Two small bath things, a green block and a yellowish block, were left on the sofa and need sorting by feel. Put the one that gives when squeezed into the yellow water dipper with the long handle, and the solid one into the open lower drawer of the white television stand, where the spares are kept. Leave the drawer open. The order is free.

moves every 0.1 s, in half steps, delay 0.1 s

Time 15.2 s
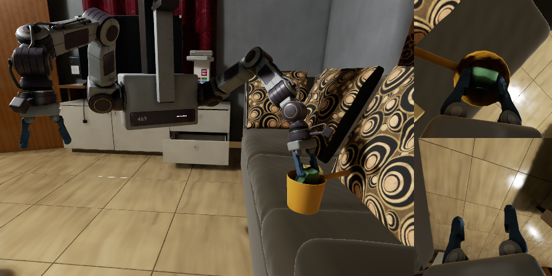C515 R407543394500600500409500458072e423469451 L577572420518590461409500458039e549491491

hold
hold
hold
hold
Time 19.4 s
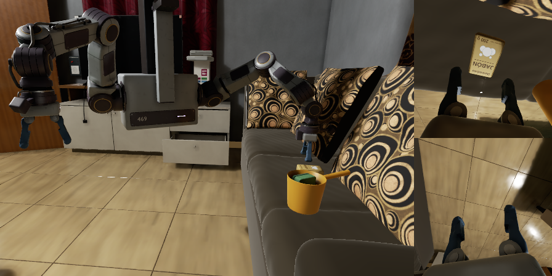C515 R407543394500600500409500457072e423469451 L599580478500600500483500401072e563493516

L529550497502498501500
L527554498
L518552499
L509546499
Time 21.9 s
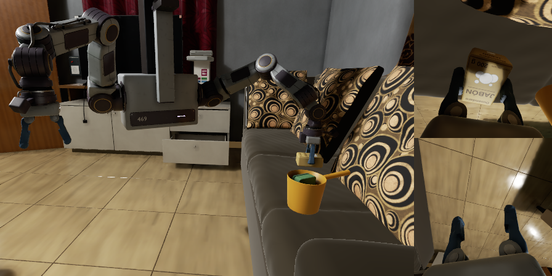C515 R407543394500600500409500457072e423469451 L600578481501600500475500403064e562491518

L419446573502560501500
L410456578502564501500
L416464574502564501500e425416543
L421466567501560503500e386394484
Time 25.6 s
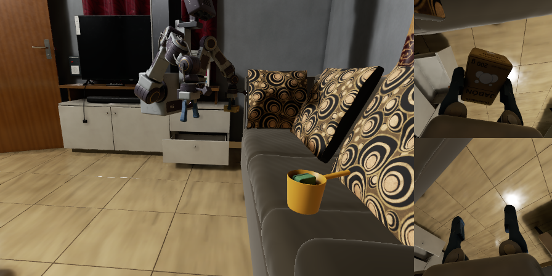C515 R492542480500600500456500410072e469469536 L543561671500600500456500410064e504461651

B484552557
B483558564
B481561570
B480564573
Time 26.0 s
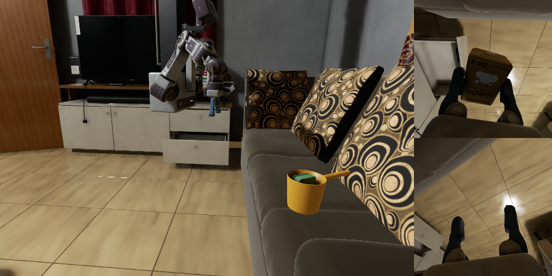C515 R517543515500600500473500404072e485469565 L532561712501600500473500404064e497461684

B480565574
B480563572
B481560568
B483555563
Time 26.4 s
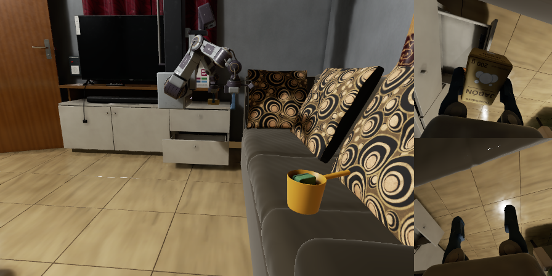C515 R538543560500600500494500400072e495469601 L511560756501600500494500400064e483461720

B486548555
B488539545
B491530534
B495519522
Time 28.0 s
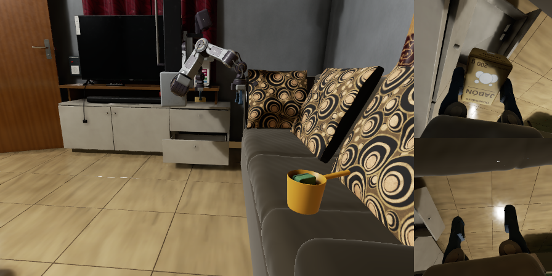C515 R546543594500600500510500400072e498469628 L489560783500600500510500400064e467461744

L492558493500506500500e562522516
L487592488500510500500e599544531
L486612488500514500500e607562550
L484626487500516500500e598578574
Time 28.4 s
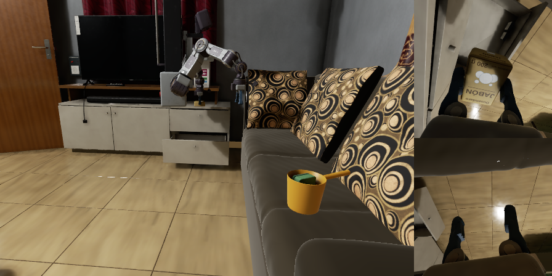C515 R546543594500600500510500400072e498469628 L487574781500600500504500400064e482467749

L481630488500516500500e579590588
L483632489500514500500
L485632490500514500500
L492632493500512500500
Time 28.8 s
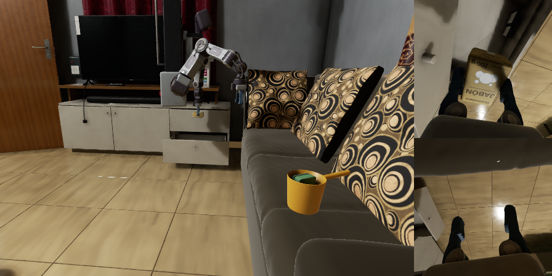C515 R546543594500600500510500400072e498469628 L485598780499600500495500400064e495485765

L495632496501508498500
L498632499
L500632500
L500632500
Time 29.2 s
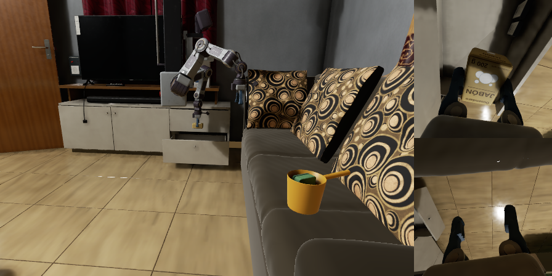C515 R546543594500600500510500400072e498469628 L484622779500600500491500400064e500509775

L501632498
L499632497500500500500
L498630499
L500630500
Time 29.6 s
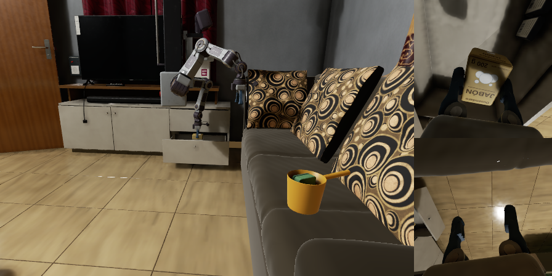C515 R546543594500600500510500400072e498469628 L484647779499600500491500400064e501533776

L500628500
L500614500
L498596499
L501572498
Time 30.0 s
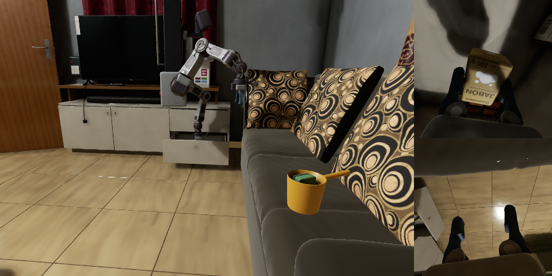C515 R546543594500600500510500400072e498469628 L484668779500600500491500400064e496553772

L500550500
L502526501
hold
hold
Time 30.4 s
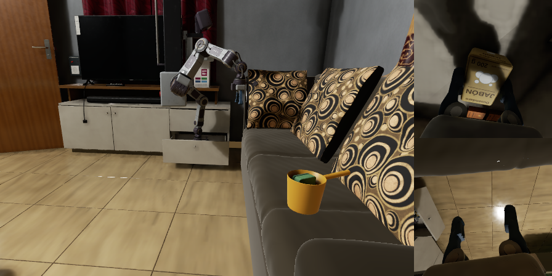C515 R546543594500600500510500400072e498469628 L484675779500600500491500400064e493560770

hold
L500500500
L500504500
L500508500
L499510502
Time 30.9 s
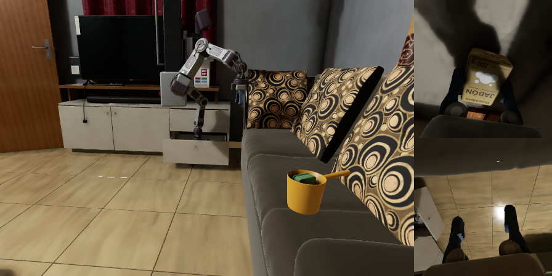C515 R546543594500600500510500400072e498469628 L484675779500600500491500400064e492561769

L499510502
L500510500
L502508501
L500510500
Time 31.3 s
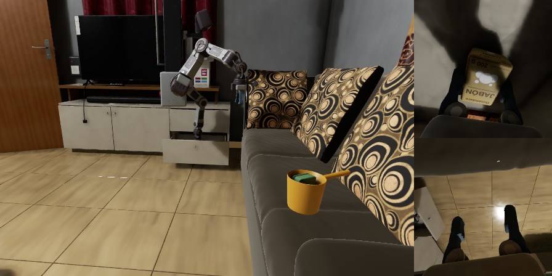C515 R546543594500600500510500400072e498469628 L484677779500600500491500400064e491562769

L500512500
L500498500
hold
hold
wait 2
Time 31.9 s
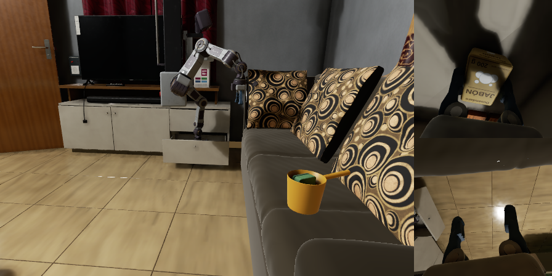C515 R546543594500600500510500400072e498469628 L484677779500600500491500400064e491562769

hold
L500500500500500500510
L501500498
hold
hold
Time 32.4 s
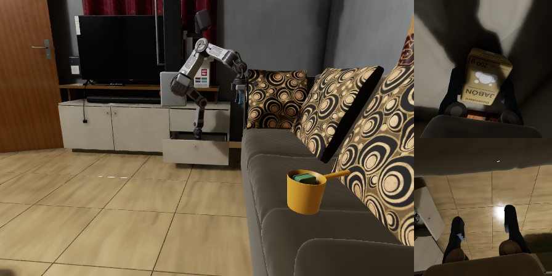C515 R546543594500600500510500400072e498469628 L484677779500600500491500400072e491562769

L500496500
L500476500
L500450500
L501416503
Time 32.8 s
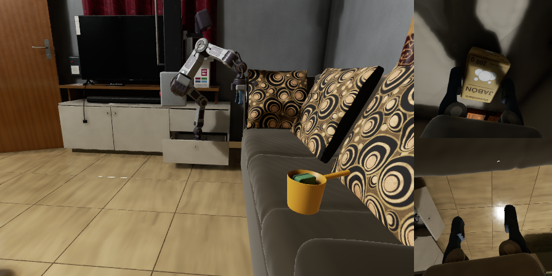C515 R546543594500600500510500400072e498469628 L484675779500600500491500400072e492561769

L501392503
L501374503
L500368500
L498364499
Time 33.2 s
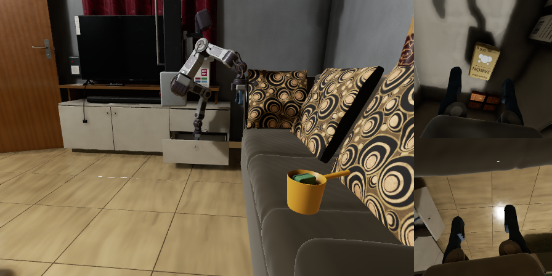C515 R546543594500600500510500400072e498469628 L484656779500600500491500400072e499545774

L498364499
L500364500
L500366500
L500382500
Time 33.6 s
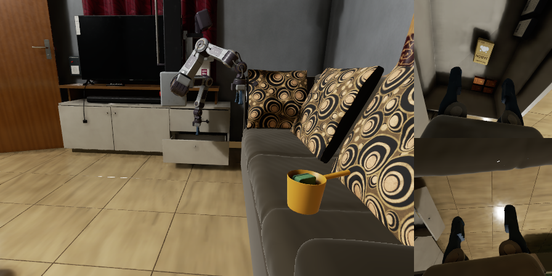C515 R546543594500600500510500400072e498469628 L484631779500600500491500400072e501521776

L498404499
L498440499
hold
hold
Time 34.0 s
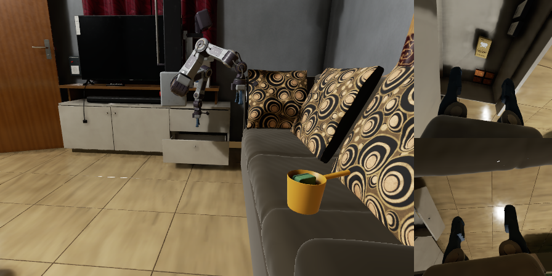C515 R546543594500600500510500400072e498469628 L484615779500600500491500400072e499502773

hold
hold
hold
hold
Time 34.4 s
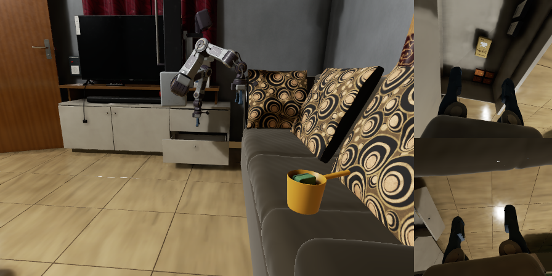C515 R546543594500600500510500400072e498469628 L484615779500600500491500400072e499502773

hold
hold
hold
hold
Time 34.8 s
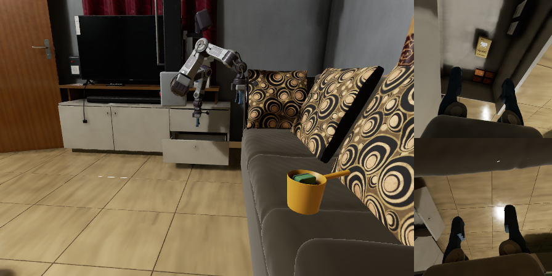C515 R546543594500600500510500400072e498469628 L484615779500600500491500400072e499502773

done
